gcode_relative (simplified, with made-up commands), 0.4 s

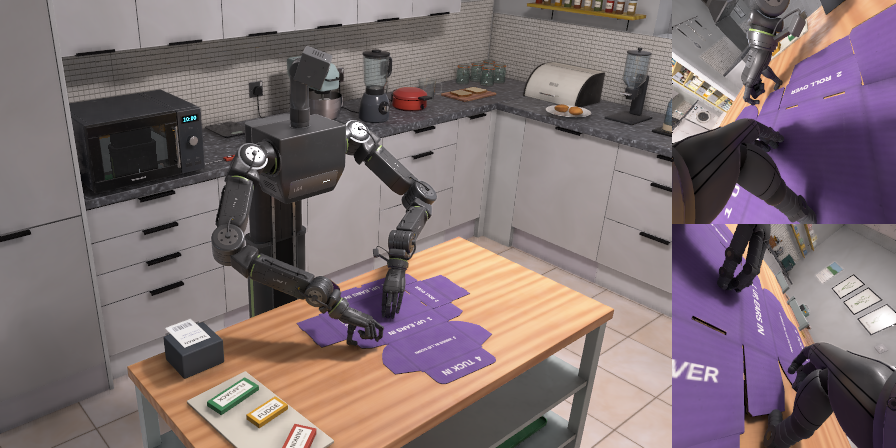R 618 -186 9, 35 1 -94, 65 72 25, 32, tips 11 8 91, 13 70 92, 5 37 63, -8 34 56, -18 33 50. L 515 -10 14, 2 0 -100, -58 81 -1, 81, tips 13 11 103, 18 -89 104, 4 -87 105, -10 -90 102, -23 -87 86. Base. Camera 1778 -1238 1107, -71 57 -42, 62 78 1

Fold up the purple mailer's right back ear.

T1 G91 G1 X2.2 Y25.3 Z39.5 A0.2 B0.1 C0.0 S31.2
T1 M100 (thumb) 0.4 1.0 -0.4
T2 M100 (middle) -0.3 -2.4 0.1
